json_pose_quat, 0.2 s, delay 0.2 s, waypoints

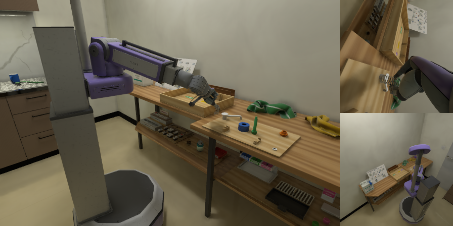R 508 -348 888, 65 -28 -71, 40 92 0, 3, tips 15 30 122, 16 63 122, 7 32 72, -8 28 66, -17 31 57. Base. Camera -176 -1100 1254, 44 82 -37, 88 -48 -2
{"arm": {"position": [0.508, -0.348, 0.888], "rotation": [0.376, 0.187, 0.904, -0.078], "gripper": 0.003, "thumb": [0.015, 0.030, 0.122], "index": [0.016, 0.063, 0.122], "middle": [0.007, 0.032, 0.072], "ring": [-0.008, 0.028, 0.066], "little": [-0.017, 0.031, 0.057]}, "base": [0.000, 0.000, 0.000]}

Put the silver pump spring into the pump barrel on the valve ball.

{"arm": {"position": [0.514, -0.343, 0.892], "rotation": [0.373, 0.188, 0.906, -0.077], "gripper": 0.000, "thumb": [0.016, 0.042, 0.119], "index": [0.017, 0.052, 0.120], "middle": [0.007, 0.032, 0.070], "ring": [-0.008, 0.028, 0.063], "little": [-0.016, 0.031, 0.057]}}
